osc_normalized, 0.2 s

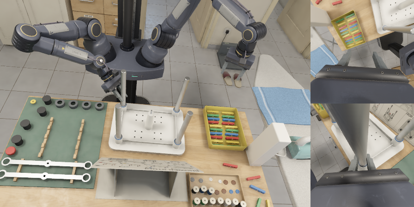R 344 9 129, 38 61 -70, 85 -52 1, 24. L 358 500 382, 0 0 -100, -44 -90 0, 66. Base. Camera 1086 65 1061, -61 10 -79, 0 99 13

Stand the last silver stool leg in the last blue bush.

[0.005, -0.002, -0.002, 0.002, 0.005, 0.001, 0.10, 0.000, 0.000, 0.000, 0.000, 0.000, 0.000, -0.20, 0.000, 0.000, 0.000]
